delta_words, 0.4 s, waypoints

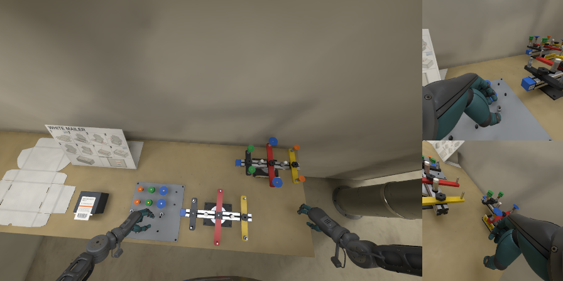R 427 782 -42, 0 100 1, -42 -1 91, 38, tips 15 20 124, 24 73 126, 6 74 125, -10 40 66. L -309 876 -62, 51 86 -9, -16 -1 -99, 27, tips 15 -26 125, 24 -68 125, 6 -68 125, -10 -40 66. Base. Camera 1835, 0 92 40, 100 0 0

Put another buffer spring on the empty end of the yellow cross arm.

R right 0 close 1t500500500i500501500m500500500r500500500 L left 81 down 25 near 45 tipaway 3 ccw 3 tipleft 26 open 1t500500500i500500500m500500500r500500500 B500500500
